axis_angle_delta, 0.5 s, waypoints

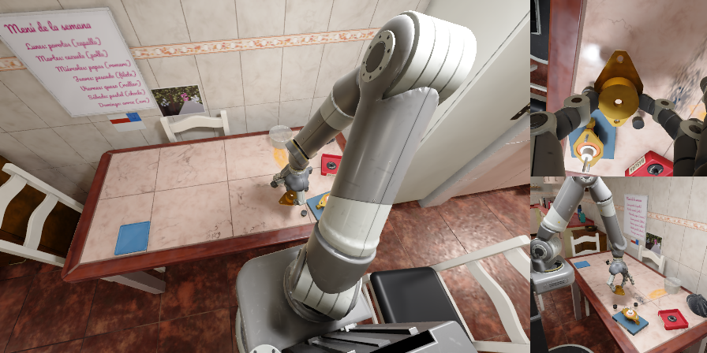R 419 -94 131, 0 -1 -100, 99 13 0, 45, tips 0 -35 176, 30 104 172, 0 33 178, -30 104 172. Base. Camera 10 137 902, 56 -15 -82, -27 -96 0

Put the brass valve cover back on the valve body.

position: -2.2 -11.0 2.9; rotation: 0.23 0.77 -0.60 0.7; gripper: 3.0; thumb: 0.0 1.4 -0.3; index: 0.0 -0.5 0.2; middle: 0.0 -2.2 -0.6; ring: 0.0 -0.6 0.3
base: 0.0 0.0 0.1
